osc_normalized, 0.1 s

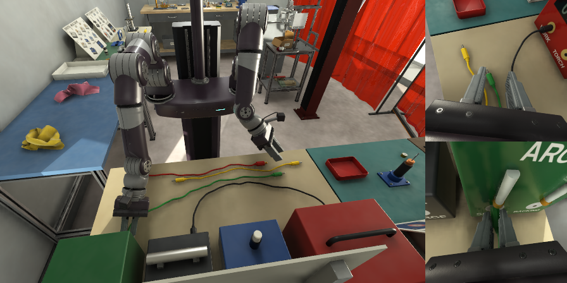R 612 -283 920, 69 -22 -69, 1 -95 31, 15. L 395 255 989, 32 60 -73, 89 -46 0, 36. Base. Camera 882 -59 1538, -73 9 -68, 13 99 0

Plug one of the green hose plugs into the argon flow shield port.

[0.000, 0.000, 0.000, 0.000, 0.000, 0.000, 0.24, 0.000, 0.000, 0.000, 0.000, 0.000, 0.000, 0.24, 0.000, 0.000, 0.000]
